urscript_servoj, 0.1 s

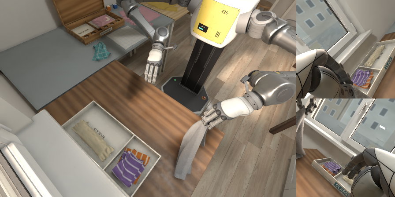R joints 80 57 -96 126 3 -56 107, 635 -43 191, 40 24 -88, 83 31 46, 59, tips 12 13 134, 25 88 135, 6 89 135, -12 89 131. L joints 69 78 -64 110 70 -33 29, 726 280 273, 29 -18 -94, -80 49 -34, 0, tips 17 -44 134, 25 -59 135, 6 -59 135, -11 -54 132. Torso joints 682. Base. Camera 1077 235 774, -46 -32 -83, -63 77 6
servoj([1.3977, 1.0027, -1.6801, 2.2045, 0.0510, -0.9832, 1.8606]) # right
rq_move(109) # right
set_thumb([0.012, 0.013, 0.134]) # right
set_index([0.025, 0.088, 0.135]) # right
set_middle([0.006, 0.089, 0.135]) # right
set_ring([-0.012, 0.089, 0.131]) # right
servoj([1.1980, 1.3693, -1.1216, 1.9250, 1.2292, -0.5847, 0.5103]) # left
rq_move(255) # left
set_thumb([0.017, -0.044, 0.134]) # left
set_index([0.025, -0.059, 0.135]) # left
set_middle([0.006, -0.059, 0.135]) # left
set_ring([-0.011, -0.054, 0.132]) # left
set_torso([0.682])
set_base([0.000, 0.000, 0.0000])

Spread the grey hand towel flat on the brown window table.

set_thumb([0.013, 0.013, 0.134]) # right
servoj([1.2069, 1.3535, -1.1088, 1.9496, 1.1521, -0.6322, 0.6020]) # left
set_thumb([0.018, -0.055, 0.130]) # left
set_index([0.023, -0.051, 0.132]) # left
set_middle([0.006, -0.056, 0.133]) # left
set_base([0.000, 0.000, 0.0001])
